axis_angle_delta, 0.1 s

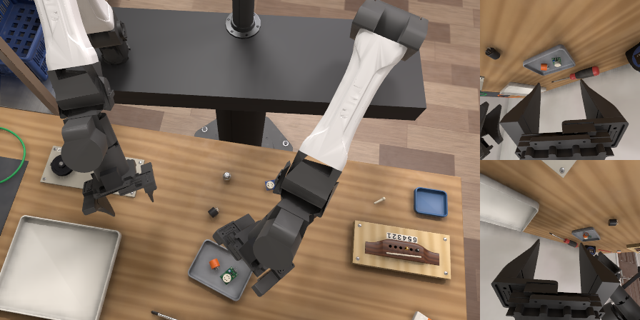R 438 -189 105, 63 28 -72, -43 90 -2, 75. L 529 45 88, 44 -49 -76, 74 67 0, 75. Camera 612 31 838, -35 -2 -93, -6 100 0

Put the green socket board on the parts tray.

right position: 0.0 0.0 0.0; gripper: 7.5
left position: -1.3 2.5 1.8; rotation: -0.17 0.93 0.32 0.3
